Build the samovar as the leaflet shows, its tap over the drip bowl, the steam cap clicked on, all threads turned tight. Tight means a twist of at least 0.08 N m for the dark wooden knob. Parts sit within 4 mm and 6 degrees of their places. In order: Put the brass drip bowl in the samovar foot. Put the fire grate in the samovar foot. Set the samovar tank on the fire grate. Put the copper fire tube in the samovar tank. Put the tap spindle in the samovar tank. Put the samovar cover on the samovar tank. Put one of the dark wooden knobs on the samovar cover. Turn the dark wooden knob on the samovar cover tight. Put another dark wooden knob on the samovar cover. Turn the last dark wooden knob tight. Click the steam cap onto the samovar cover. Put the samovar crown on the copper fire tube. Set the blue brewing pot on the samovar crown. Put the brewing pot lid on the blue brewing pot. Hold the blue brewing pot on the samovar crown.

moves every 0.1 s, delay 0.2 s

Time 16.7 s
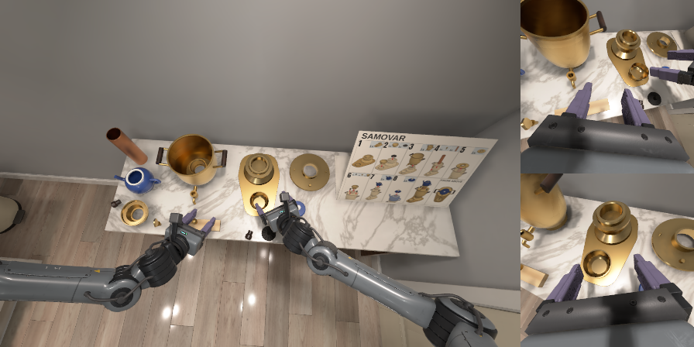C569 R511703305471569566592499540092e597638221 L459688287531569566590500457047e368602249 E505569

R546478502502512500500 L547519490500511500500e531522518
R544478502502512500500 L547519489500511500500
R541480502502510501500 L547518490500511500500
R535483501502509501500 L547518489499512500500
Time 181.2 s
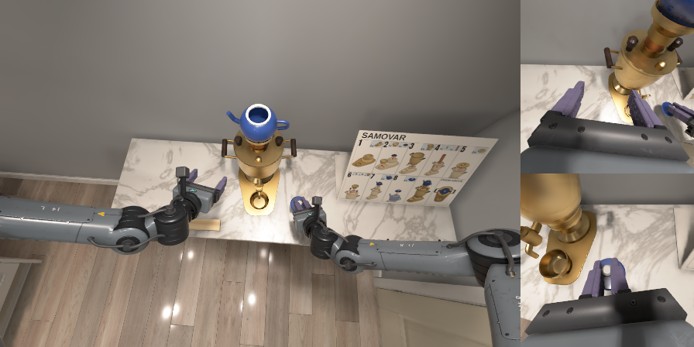C569 R534706306484568572597500522017e607612252 L463665313521564574596500472079e376583271 E505569

R491448516500498500500
R491447516500497500500e513475504
R491448516500497500500e510476505
R490447516500498500500
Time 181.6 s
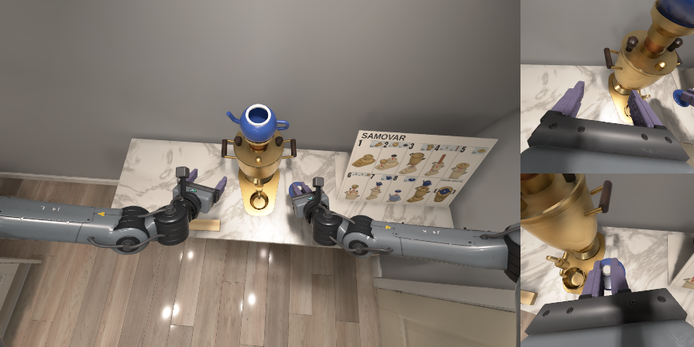C569 R531687312482568571597500525017e614602253 L464665313521564574596500472079e376583271 E505569

R489447515500498500500
R488448514500497500500
R488448514
R487449512500498500500e489481518
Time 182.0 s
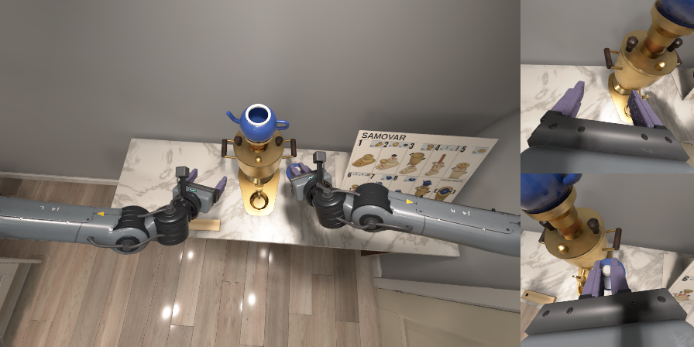C569 R526661319478567571596500529017e618592255 L464665313521564574596500472079e376583271 E505569

R486455510500498500500e487480520
R487461509
R487464507499498500500
R485464508
